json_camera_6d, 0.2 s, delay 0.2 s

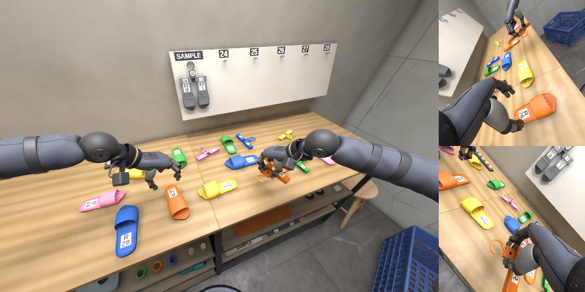R 181 97 549, 0 77 64, -62 -50 61, 24, tips 15 26 125, 24 64 125, 6 64 125, -10 43 56, -22 42 51. L -182 120 499, 0 77 64, -81 38 -45, 60, tips 15 -10 124, 24 -84 125, 6 -84 125, -10 -40 66, -21 -39 60. Base. Head -6 40. Camera 543, 0 -77 -64
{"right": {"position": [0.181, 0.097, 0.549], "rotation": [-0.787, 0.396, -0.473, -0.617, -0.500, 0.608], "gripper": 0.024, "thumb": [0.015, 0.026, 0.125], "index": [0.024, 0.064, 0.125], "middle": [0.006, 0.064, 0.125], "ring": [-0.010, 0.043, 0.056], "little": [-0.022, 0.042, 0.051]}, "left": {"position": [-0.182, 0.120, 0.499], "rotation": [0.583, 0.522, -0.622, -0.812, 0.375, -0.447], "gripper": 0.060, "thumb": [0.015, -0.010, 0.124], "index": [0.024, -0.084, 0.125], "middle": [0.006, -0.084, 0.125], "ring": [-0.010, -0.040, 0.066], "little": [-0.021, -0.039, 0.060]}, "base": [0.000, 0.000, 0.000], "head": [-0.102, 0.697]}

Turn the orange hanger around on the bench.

{"right": {"position": [0.159, 0.101, 0.577], "rotation": [-0.997, 0.055, -0.062, -0.083, -0.641, 0.763], "gripper": 0.009, "thumb": [0.016, 0.038, 0.122], "index": [0.022, 0.058, 0.124], "middle": [0.006, 0.059, 0.123], "ring": [-0.011, 0.042, 0.056], "little": [-0.021, 0.041, 0.052]}, "left": {"position": [-0.182, 0.120, 0.499], "rotation": [0.583, 0.522, -0.622, -0.812, 0.376, -0.446], "gripper": 0.060, "thumb": [0.015, -0.009, 0.124], "index": [0.024, -0.085, 0.125], "middle": [0.006, -0.084, 0.125], "ring": [-0.010, -0.040, 0.066], "little": [-0.021, -0.039, 0.060]}, "base": [0.000, 0.000, 0.000], "head": [-0.102, 0.697]}
